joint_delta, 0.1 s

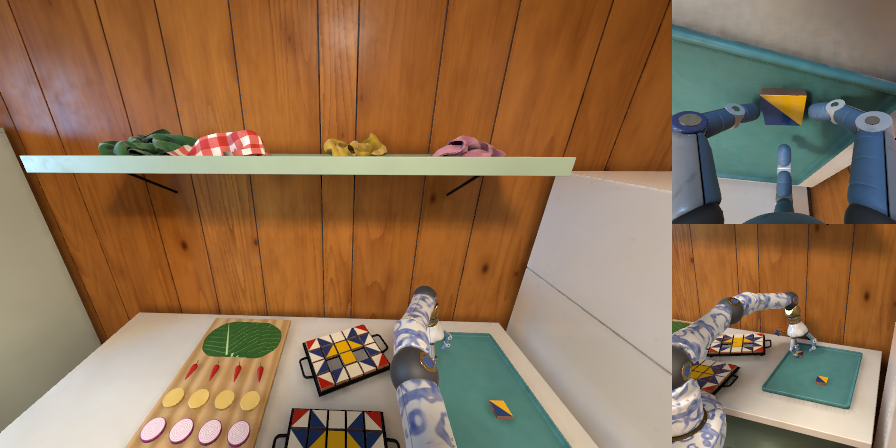R joints -6 80 -61 39 49 73 -8, 703 -177 22, 3 -25 -97, 96 -28 10, 60, tips 0 -38 140, 33 19 140, -33 19 140. Torso joints 504. Base. Camera 33 154 768, 93 3 -35, 4 -100 0

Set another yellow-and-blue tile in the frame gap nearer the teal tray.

R499500500501500500501489t500506493i495497494m504497494 B500500500
